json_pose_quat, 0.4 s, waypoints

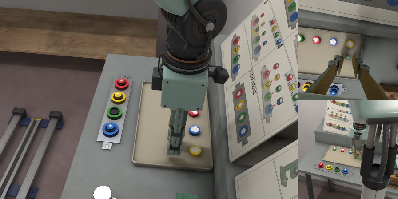R 788 428 46, 0 0 -100, 0 -100 0, 32. Camera 756 -47 635, -5 72 -70, 99 10 3
{"arm": {"position": [0.788, 0.428, 0.046], "rotation": [0.000, -1.000, -0.002, 0.001], "gripper": 0.032}}

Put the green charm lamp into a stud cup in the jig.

{"arm": {"position": [0.788, 0.429, 0.034], "rotation": [0.000, -1.000, -0.002, 0.000]}}
